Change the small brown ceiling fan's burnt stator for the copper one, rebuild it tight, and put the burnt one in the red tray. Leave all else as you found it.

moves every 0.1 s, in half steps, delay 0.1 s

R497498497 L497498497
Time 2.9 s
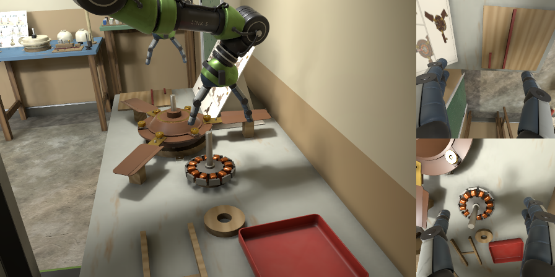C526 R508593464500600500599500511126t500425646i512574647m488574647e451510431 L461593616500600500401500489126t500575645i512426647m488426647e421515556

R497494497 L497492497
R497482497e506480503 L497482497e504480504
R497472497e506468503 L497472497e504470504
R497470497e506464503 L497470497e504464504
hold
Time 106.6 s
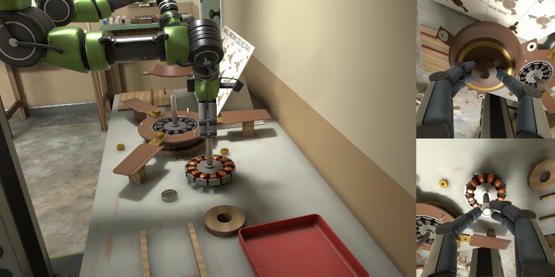C526 R501598453500600498497498400014t500484644i512515646m488517646e415531428 L473577562499600504540504408033t500525645i512476647m488475646e389531539

R497590500
R497592500
R499578499
R499558499t500514495i500489496m500486495
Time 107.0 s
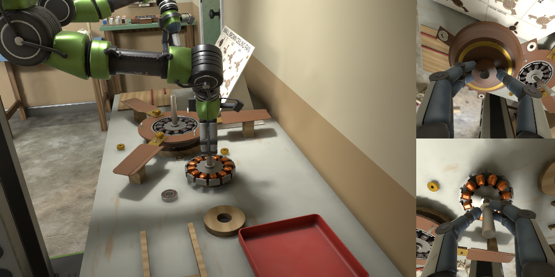C526 R501612453500600498497498400014t500484644i512515646m488517646e418530428 L473577562499600504540504408033t500525645i512476647m488475646e389531539

R497536500t500505499i500496499m500495499
Rt500499500i500501500m500501500
R497506500t500498500i500502500m500502500
Rt500497499i500503499m500503499
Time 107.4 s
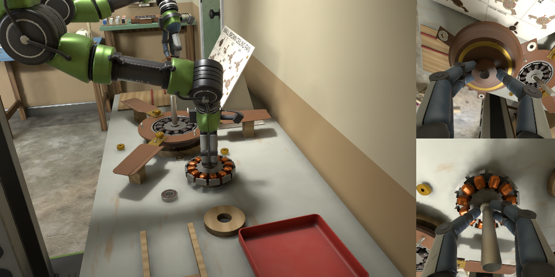C526 R501617453500600498497498400019t500482645i512517646m488519647e419530428 L473577562499600504540504408033t500525645i512476647m488475646e389531539

R499500499i500502500
Ri500502500m500502500
Rm500500501
Rt500499500i500502500
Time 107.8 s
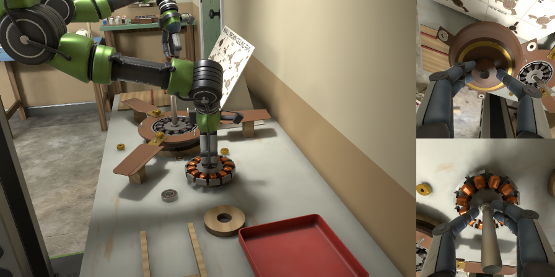C526 R501617453500600498497498400023t500480644i512519646m488521647e419530428 L473577562499600504540504408033t500525645i512476647m488475646e389531539

R499496499t500498501m500500501
R497484500i500502501m500501500
R497466500
R497432500t500499500
R497402500
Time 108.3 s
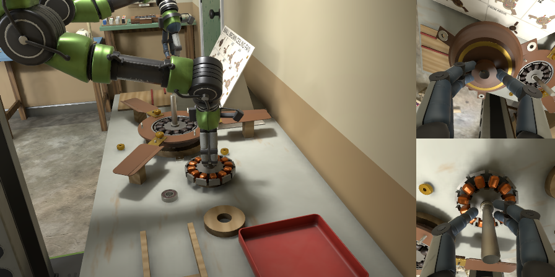C526 R501613453500600498497498400026t500478645i512521647m488522647e418530428 L473577562499600504540504408033t500525645i512476647m488475646e389531539

R497376500
R496368504i500499500m500499500
R485378528t500504499i500496499m500496499
R470400555t500501500i500499500m500498500
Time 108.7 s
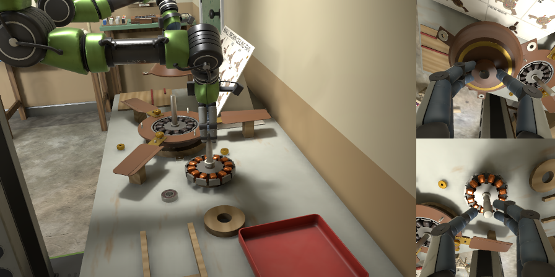C526 R500594454501600498497498400025t500478645i512520647m488521647e414531428 L473577562499600504540504408033t500525645i512476647m488475646e389531539

R454432589499500501500t500505499i500495499m500495499
R445456608t500499501i500501500m500501500
R439474622499500501500m500501500
R437480626499500501500
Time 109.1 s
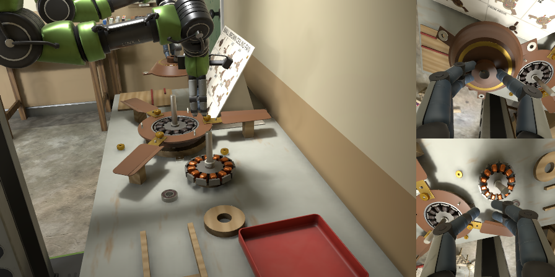C526 R493585469500600497497497400022t500480645i512519646m488519646e409531429 L473577562499600504540504408033t500525645i512476647m488475646e389531539

R436484628499500501500
R436484628
R436484628500500500500
R437488626500500500500
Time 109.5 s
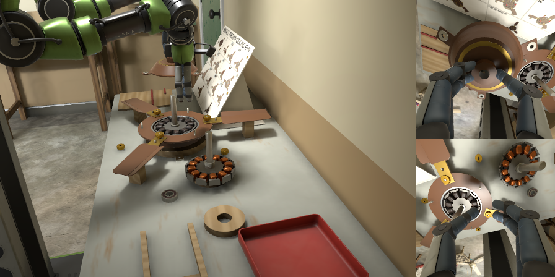C526 R484583489500600495497495400024t500479646i512520646m488520646e409531430 L473577562499600504540504408033t500525645i512476647m488475646e389531539

R443512612
R451542594500500500500
R466578561
R480602532
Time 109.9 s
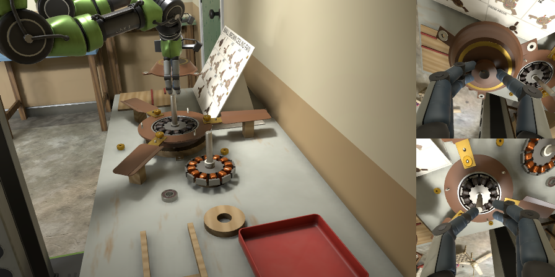C526 R476587505500600494497494400024t500479646i512520646m488520646e410531434 L473577563499600504540504408033t500525645i512476647m488475646e389531539

R491598511 Lm500525490
R496578501t500505500i500496500m500496500
R497548497
R497526497t500505500i500496500m500496500
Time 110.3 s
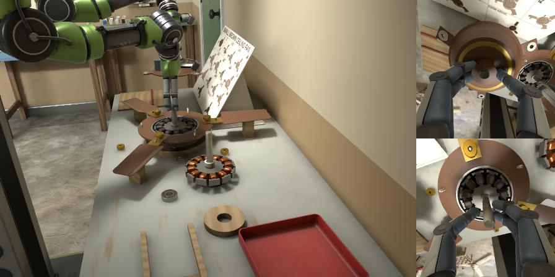C526 R475601506500600494497494400018t500482646i512518646m488517646e411531435 L473577563499600504540504408033t500525645i512476647m488475646e389531539

Rt500505500i500495500m500496500
Rt500505500m500496500
Rt500505500i500495500m500496500
R499500499i500495500m500495500
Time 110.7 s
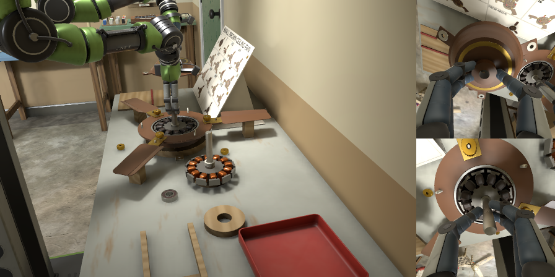C526 R475602506500600495497495400009t500487646i512513647m488513647e411531434 L473577563499600504540504408033t500525645i512476647m488475646e389531539

Rt500502499i500499500m500499500
Rt500512494i500492496m500492496
Rt500523487i500483492m500484492
R499500499t500530481i500477488m500477488
Rt500528483m500479489
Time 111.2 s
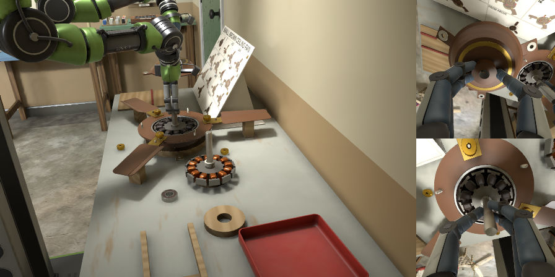C526 R475602506500600495497495400003t500491644i512511646m488510645e411531435 L473577563499600504540504408033t500525645i512476647m488475646e389531539

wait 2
R497488497
R497474497
R499452499
R501426499
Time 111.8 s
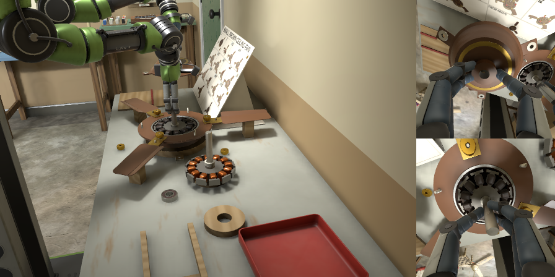C526 R475601506499600494497494400003t500491644i512511646m488510645e411531434 L473577563499600504540504408033t500525645i512476647m488475646e389531539

R509396495
R520376484500504500500
R548400461499510499500
R577438439497516500500
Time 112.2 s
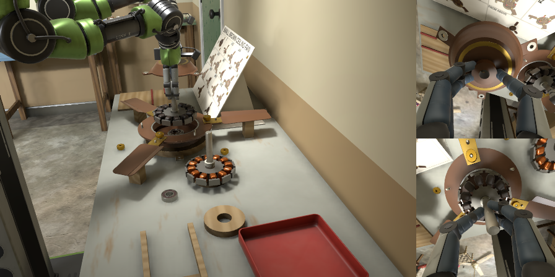C526 R478586504500600495495495400003t500491644i512511646m488510645e411531434 L473577563499600504540504408033t500525645i512476647m488475646e389531539

R601480423497520500500
R612500415497522500500
R615508410497522500500t500526485i500477488
R613510407497522500500
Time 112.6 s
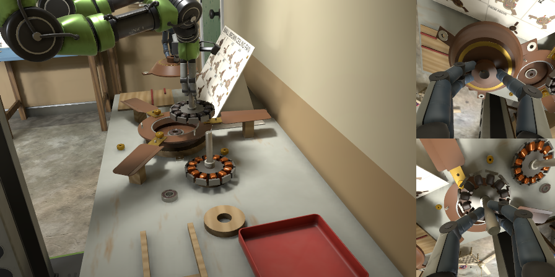C526 R494585492499600494484494401003t500491644i512511646m488510645e417530435 L474577563499600504540504408033t500525645i512476647m488475646e389531539

R606510402496522498500
R602510398496522498500
R596510392496522498500
R591510386497522500500
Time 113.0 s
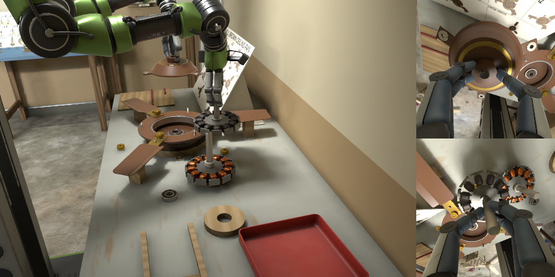C526 R511589477498600493473492404003t500491644i512511646m488510645e425528435 L473577562499600504540504408033t500525645i512476647m488475646e389531539

R584510382497522500500
R577510377496522498500
R569510374496522498500
R563508371496522498500
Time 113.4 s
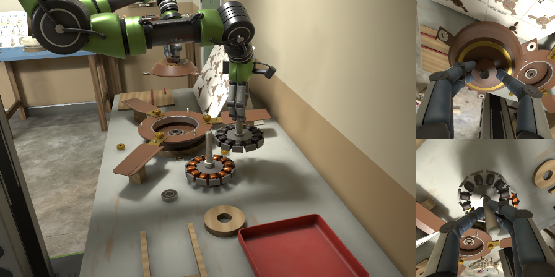C526 R524592459496600492462491408003t500491644i512511646m488510645e433526432 L474577562499600504540504408033t500525645i512476647m488475646e389531539

R560508371497522500500
R557512371497520500500
R554526382497518500500
R544544400497516500500
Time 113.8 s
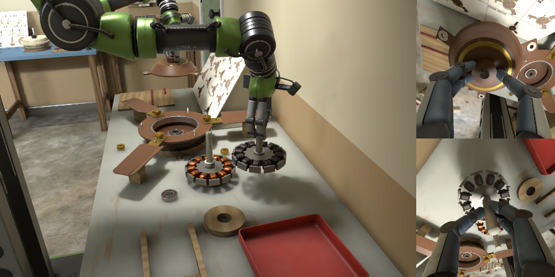C526 R533596439495600491452490413003t500491644i512511646m488510645e442523427 L473577562499600504540504408033t500525645i512476647m488475646e389531539

R528550433
R513546464499506499500
R502528487
hold
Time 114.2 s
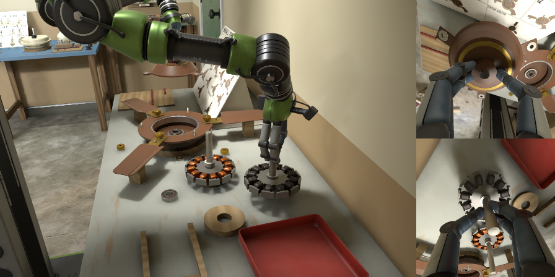C526 R537605430495599491448490415003t500491644i512511646m488510645e448520424 L474577562499600504540504408033t500525645i512476647m488475646e389531539

Rt500525485i500476487
hold
hold
hold
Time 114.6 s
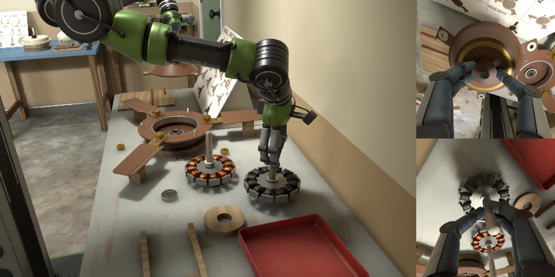C526 R537605430495599491448490415003t500491644i512511646m488510645e448520424 L473577562499600504540504408033t500525645i512476647m488475646e389531539

R499498501
R498504504
R498508504
R497506506
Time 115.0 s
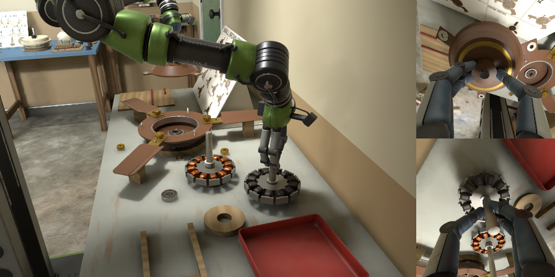C526 R537607430495599491448490415003t500491644i512511646m488510645e449519424 L474577562499600504540504408033t500525645i512476647m488475646e389531539

R497504503
R497502503
R499498501
hold
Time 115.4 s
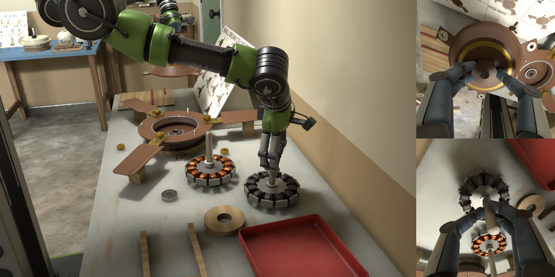C526 R537609431495599491448490415003t500491644i512511646m488510645e450519424 L474577562499600504540504408033t500525645i512476647m488475646e389531539

hold
hold
R496500501t500519490i500481490m500484493
R496498501t500507497i500493497m500495498
R496498501t500499500i500501500m500501500
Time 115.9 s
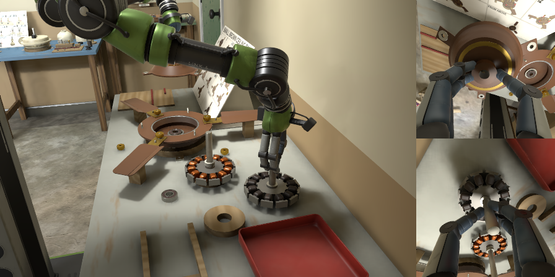C526 R537609431495599491448490415003t500491644i512512646m488510645e451518424 L473577562499600504540504408033t500525645i512476647m488475646e389531539

Rt500498500i500502500m500502500
Rt500497500i500503500m500503500
R497498500t500496500i500503500m500503500
Rt500488500i500510499m500511500
Rt500489501i500511500m500513501
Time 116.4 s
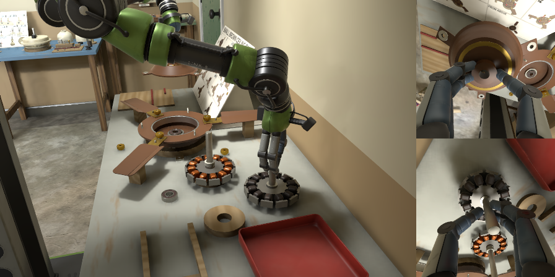C526 R537609431495599491448490415013t500486645i512516647m488515646e451518424 L473577562499600504540504408033t500525645i512476647m488475646e389531539

Rt500492501i500507500m500509500
Rm500502500
Rt500498500i500499500m500499500
Ri500499500
hold
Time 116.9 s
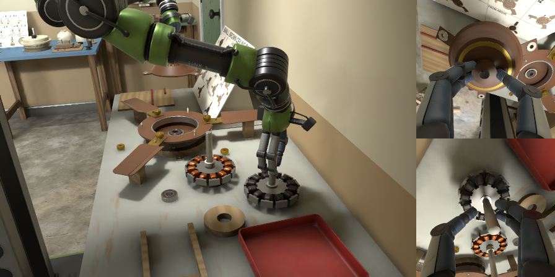C526 R537609431495599491448489415032t500475645i512524646m488524646e451518424 L473577562499600504540504408033t500525645i512476647m488475646e389531539

hold
hold
R496498501
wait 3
R497480500
R497458500
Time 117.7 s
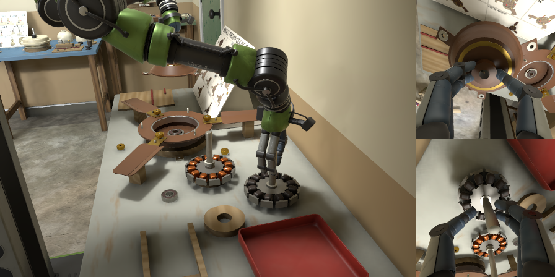C526 R537609431495599491448489415032t500475645i512524646m488524646e450519425 L473577562499600504540504408033t500525645i512476647m488475646e389531539

R497422500
R494392503t500503500i500497500m500497500
R471386516500490500500t500507498i500495499m500495499
R444396533500478500500t500502500i500498500m500498500
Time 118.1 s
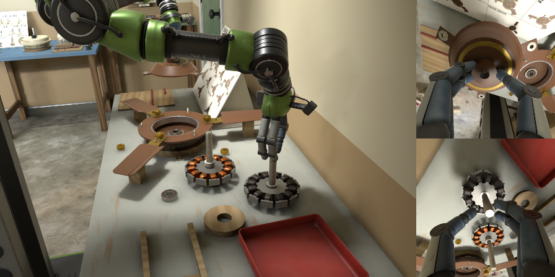C526 R536596432496599491448490415027t500478645i512521646m488522646e444522425 L473577562499600504540504408033t500525645i512476647m488475646e389531539

R409428552503464500500t500509497i500493498m500493498
R386454565504456502500t500498501i500501501m500501501
R373474574506450500500m500501501
R368484578506446500500i500503501
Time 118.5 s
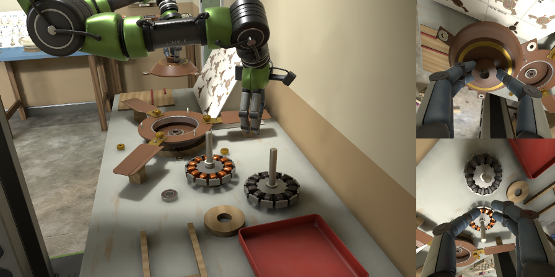C526 R522586440498600491466491406023t500480645i512520646m488520646e430527427 L473577562499600504540504408033t500525645i512476647m488475646e389531539

R370496577506446500500
R380508570506450500500
R410526553504462502500
R445536532
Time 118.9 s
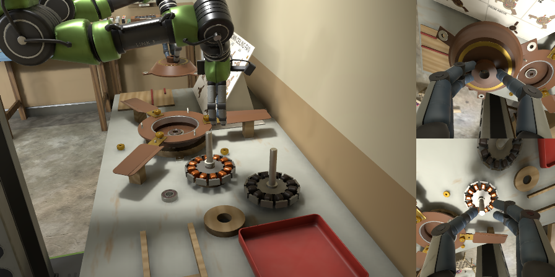C526 R503587452501600494492494400026t500478645i512521646m488520647e416531428 L473577562499600504540504408033t500525645i512476647m488475646e389531539

R474532513
hold
hold
hold
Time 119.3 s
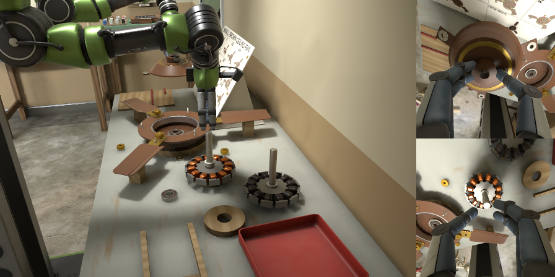C526 R500591453500600494497494400026t500478645i512521646m488520647e414531428 L473577562499600504540504408033t500525645i512476647m488475646e389531539

hold
hold
R496514498t500502500i500499500m500498500
R497532497503500500500t500506498i500495499m500495499
R497562497t500502499i500498499m500498499
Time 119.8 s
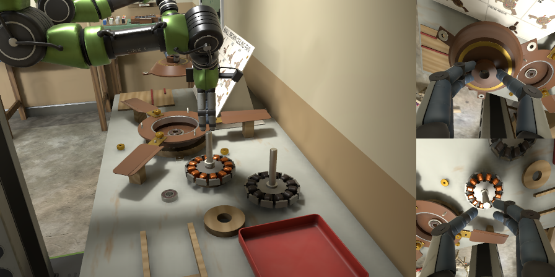C526 R500592453500600494497494400024t500479645i512520646m488520647e414531428 L473577562499600504540504408033t500525645i512476647m488475646e389531539

R499582499t500499500i500501500m500501500
R499584499i500502501
R497570500t500502501i500498501m500497501
R497544500i500496501
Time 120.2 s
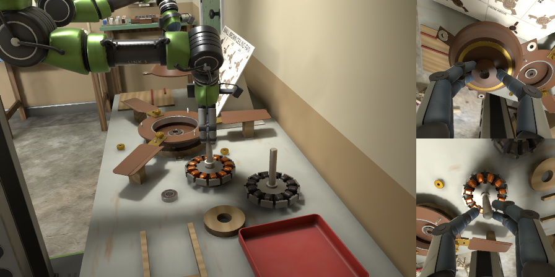C526 R500603453499600495497495400023t500479645i512520646m488519646e416531428 L473577562499600504540504408033t500525645i512476647m488475646e389531539

R497524500t500504501i500495500m500495500
Rt500504501i500494500m500494500
R499504499t500505500i500494500m500494500
Rt500506500i500494500m500495500
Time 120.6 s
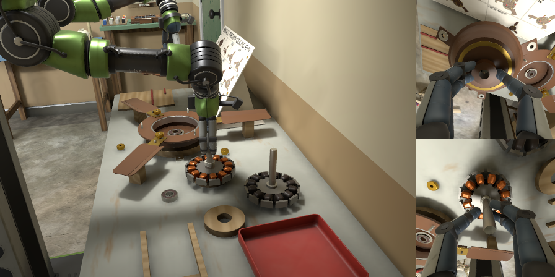C526 R500608453500600495497495400012t500484646i512514647m488513647e416531428 L473577562499600504540504408033t500525645i512476647m488475646e389531539

Rt500506500i500500499m500494500
Rt500505498i500494498m500495498
Rt500516491i500485493m500487493
Rt500522487i500480491m500482490
